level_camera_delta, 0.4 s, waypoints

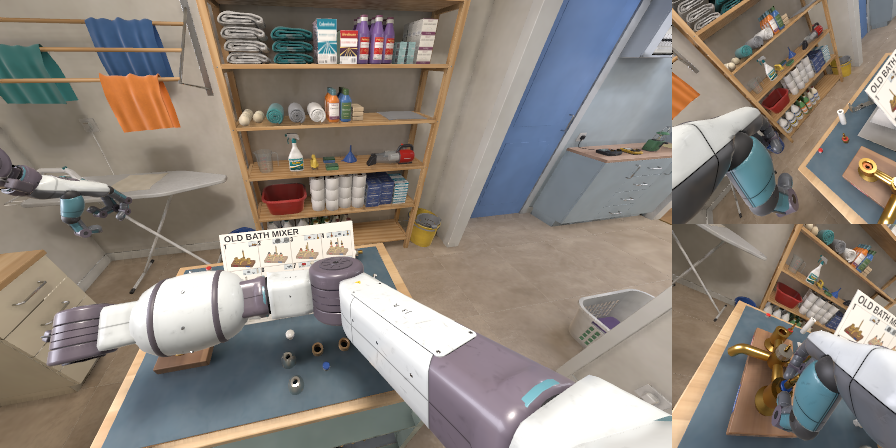R -435 601 317, -1 100 -1, 13 1 99, 10, tips 25 36 133, 26 78 136, 9 55 80. L -619 368 494, 0 100 0, -22 0 -97, 24, tips 24 -28 133, 25 -89 135, 9 -54 92. Base. Camera 708, 0 59 81, 100 0 0

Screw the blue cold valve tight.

R500499500501502499490t501512495i502487493m500501498 L501500501500500500501t500500500i500500500m500500500 B500500500
